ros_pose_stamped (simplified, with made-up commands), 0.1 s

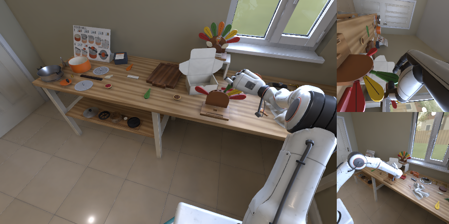R 871 17 1051, 87 22 -44, -5 93 37, 20, tips 24 37 155, 24 92 157, 9 64 89, -15 61 79, -31 59 72. Base. Camera 20 178 1599, 66 19 -72, 28 -96 0
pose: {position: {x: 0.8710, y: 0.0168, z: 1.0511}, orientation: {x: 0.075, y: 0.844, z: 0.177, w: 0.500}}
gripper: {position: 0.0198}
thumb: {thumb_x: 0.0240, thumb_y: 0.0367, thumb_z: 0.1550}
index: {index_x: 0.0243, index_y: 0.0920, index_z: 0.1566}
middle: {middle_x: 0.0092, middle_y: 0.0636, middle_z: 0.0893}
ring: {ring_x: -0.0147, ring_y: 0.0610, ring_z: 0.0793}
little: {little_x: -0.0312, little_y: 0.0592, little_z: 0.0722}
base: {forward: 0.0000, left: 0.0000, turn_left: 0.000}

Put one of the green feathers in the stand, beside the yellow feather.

pose: {position: {x: 0.8702, y: 0.0176, z: 1.0471}, orientation: {x: 0.075, y: 0.845, z: 0.176, w: 0.500}}
gripper: {position: 0.0048}
thumb: {thumb_x: 0.0250, thumb_y: 0.0525, thumb_z: 0.1490}
index: {index_x: 0.0263, index_y: 0.0781, index_z: 0.1505}
middle: {middle_x: 0.0092, middle_y: 0.0629, middle_z: 0.0890}
ring: {ring_x: -0.0150, ring_y: 0.0615, ring_z: 0.0786}
little: {little_x: -0.0304, little_y: 0.0591, little_z: 0.0723}
base: {forward: 0.0002, left: -0.0001, turn_left: 0.000}
